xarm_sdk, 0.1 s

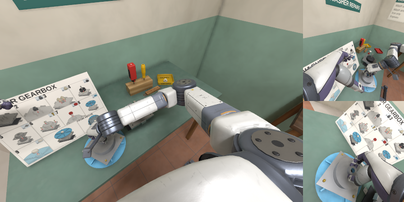R 431 69 69, 0 0 -100, 77 64 0, 25, tips 15 26 124, 24 66 125, 6 67 125, -10 42 56, -22 41 51. L 479 279 328, -32 -66 -68, -87 49 -7, 96, tips 15 12 123, 21 -106 124, 4 -106 125, -13 -107 122, -28 -104 102. Base. Head -28 48. Camera 120 -37 599, 59 -31 -74, -47 -88 0
right.set_servo_cartesian([431.5, 69.0, 68.7, -179.9, 0.0, 129.6])
right.set_gripper_position(224)
right.move_thumb(15.4, 26.1, 124.2)
right.move_index(23.9, 65.9, 125.1)
right.move_middle(6.2, 66.8, 125.1)
right.move_ring(-10.3, 41.9, 56.3)
right.move_little(-21.8, 41.3, 50.9)
left.set_servo_cartesian([478.7, 279.1, 328.1, -174.3, -47.2, -123.8])
left.set_gripper_position(850)
left.move_thumb(15.1, 12.1, 123.0)
left.move_index(21.1, -105.7, 124.2)
left.move_middle(4.0, -106.2, 125.3)
left.move_ring(-12.6, -106.9, 121.5)
left.move_little(-28.2, -104.4, 102.2)
base.move(0.0, 0.0, 0.0)
head.move(-28.0, 48.1)

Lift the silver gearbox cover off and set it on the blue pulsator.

right.set_servo_cartesian([431.4, 68.9, 67.7, -179.9, 0.0, 129.3])
right.set_gripper_position(95)
right.move_thumb(15.4, 36.6, 121.2)
right.move_index(22.5, 60.0, 123.1)
right.move_middle(6.2, 60.8, 123.1)
right.move_ring(-10.5, 42.1, 56.0)
right.move_little(-21.4, 41.3, 50.8)
left.set_servo_cartesian([478.3, 279.0, 328.4, -174.3, -47.1, -123.9])
left.move_thumb(15.2, 12.2, 123.3)
base.move(0.0, 0.1, 0.0)
head.move(-27.9, 48.1)
